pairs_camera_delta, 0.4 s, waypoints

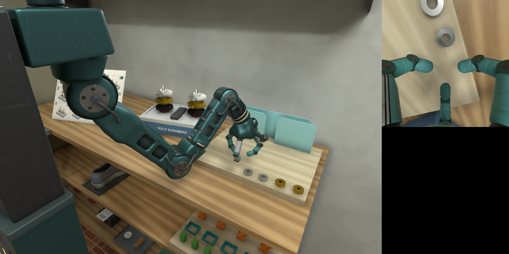R 184 109 872, 0 89 45, -100 3 -6, 44, tips 0 -30 137, 26 15 136, -26 15 136. Base. Camera 1366, 0 -89 -45

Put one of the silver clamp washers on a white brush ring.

position x=+23 y=+32 z=-26 rotation rx=+0.1 ry=+5.3 rz=+3.0 grip=+1 thumb thumb_x=+0 thumb_y=+0 thumb_z=+0 index index_x=+0 index_y=+0 index_z=+0 middle middle_x=+0 middle_y=+0 middle_z=+0 | base forward=+0 left=+0 turn_left=+0.0
